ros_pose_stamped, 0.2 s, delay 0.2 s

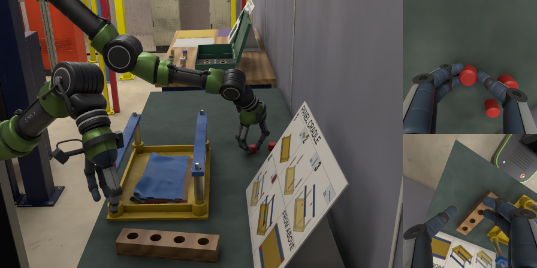R 421 -385 198, 0 0 -100, -59 81 0, 41, tips 0 -30 145, 12 29 147, -12 29 146. L 732 215 21, 0 0 -100, 88 48 0, 17, tips 0 17 144, 12 -17 146, -12 -17 146. Base. Camera 671 -1145 668, -7 91 -40, 100 6 -4
right_pose: {position: {x: 0.4212, y: -0.3849, z: 0.1976}, orientation: {x: -0.309, y: 0.951, z: 0.000, w: 0.002}}
right_gripper: {position: 0.0414}
right_thumb: {thumb_x: 0.0000, thumb_y: -0.0299, thumb_z: 0.1454}
right_index: {index_x: 0.0115, index_y: 0.0286, index_z: 0.1467}
right_middle: {middle_x: -0.0115, middle_y: 0.0287, middle_z: 0.1463}
left_pose: {position: {x: 0.7319, y: 0.2153, z: 0.0212}, orientation: {x: -0.511, y: -0.860, z: 0.001, w: 0.001}}
left_gripper: {position: 0.0167}
left_thumb: {thumb_x: 0.0000, thumb_y: 0.0166, thumb_z: 0.1441}
left_index: {index_x: 0.0115, index_y: -0.0174, index_z: 0.1460}
left_middle: {middle_x: -0.0115, middle_y: -0.0170, middle_z: 0.1461}
base: {forward: 0.0000, left: 0.0000, turn_left: 0.000}

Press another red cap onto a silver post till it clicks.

right_pose: {position: {x: 0.4212, y: -0.3850, z: 0.1976}, orientation: {x: -0.309, y: 0.951, z: 0.000, w: 0.002}}
right_gripper: {position: 0.0418}
right_thumb: {thumb_x: 0.0000, thumb_y: -0.0294, thumb_z: 0.1455}
right_index: {index_x: 0.0115, index_y: 0.0290, index_z: 0.1468}
right_middle: {middle_x: -0.0115, middle_y: 0.0288, middle_z: 0.1463}
left_pose: {position: {x: 0.7319, y: 0.2146, z: 0.0439}, orientation: {x: -0.511, y: -0.860, z: 0.001, w: 0.001}}
left_gripper: {position: 0.0020}
left_thumb: {thumb_x: 0.0000, thumb_y: -0.0044, thumb_z: 0.1347}
left_index: {index_x: 0.0115, index_y: 0.0012, index_z: 0.1383}
left_middle: {middle_x: -0.0115, middle_y: 0.0025, middle_z: 0.1374}
